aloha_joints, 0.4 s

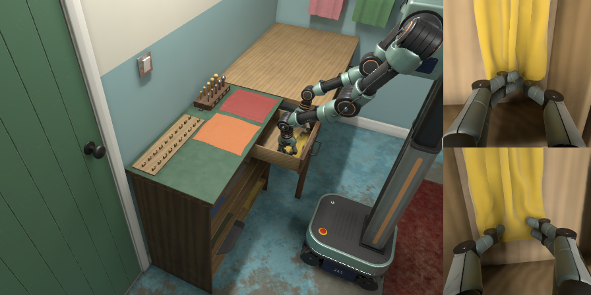R joints 16 -9 39 3 -51 0, 444 -106 701, 6 19 -98, 100 0 7, 39, tips 0 -29 145, 12 24 147, -12 31 146. L joints 21 -9 33 4 -60 2, 425 104 708, -10 -19 -98, -99 1 10, 0, tips 0 5 144, 12 -4 145, -12 -8 146. Torso joints 880. Base. Camera 162 1356 1828, 34 -67 -66, -89 -46 1
[0.362, -0.151, 0.583, 0.062, -1.041, 0.030, 0.00, 0.000, 0.005, 0.144, 0.012, -0.004, 0.145, -0.012, -0.008, 0.146, 0.277, -0.150, 0.688, 0.057, -0.894, -0.003, 0.31, 0.000, -0.029, 0.145, 0.012, 0.024, 0.147, -0.012, 0.031, 0.146, 0.880, 0.000, 0.000, 0.000]

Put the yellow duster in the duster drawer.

[0.362, -0.151, 0.583, 0.061, -1.041, 0.030, 0.00, 0.000, 0.002, 0.142, 0.012, -0.003, 0.145, -0.012, -0.003, 0.145, 0.276, -0.151, 0.683, 0.049, -0.900, -0.004, 0.07, 0.000, -0.011, 0.140, 0.012, 0.010, 0.143, -0.012, 0.016, 0.143, 0.880, 0.000, 0.000, 0.000]
